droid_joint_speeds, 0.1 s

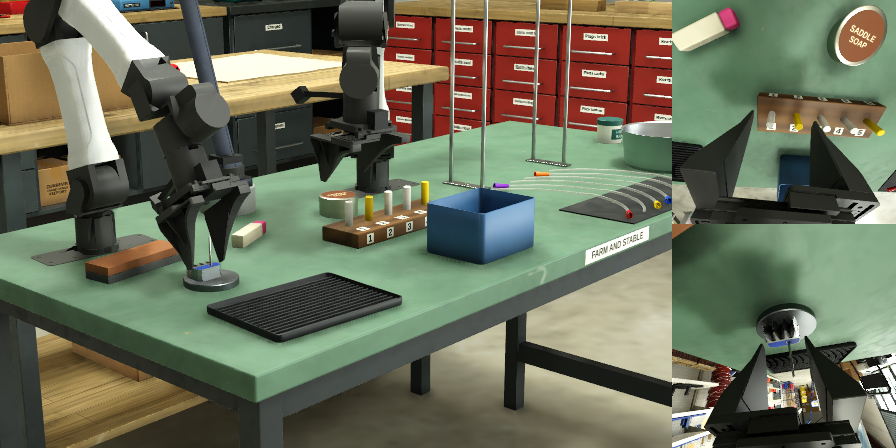R joints 6 -17 141 25 92 4, 327 -276 39, 51 2 -86, -3 100 1, 52. L joints 45 22 82 78 88 44, 267 39 108, -4 1 -100, 2 100 1, 75. Camera 1604 -1136 490, -73 63 -26, 66 75 -1

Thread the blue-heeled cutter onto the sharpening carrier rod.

[0.00, 0.00, 0.00, 0.00, 0.00, 0.00, 0.28, 0.00, 0.00, 0.00, 0.00, 0.00, 0.00, 0.00]
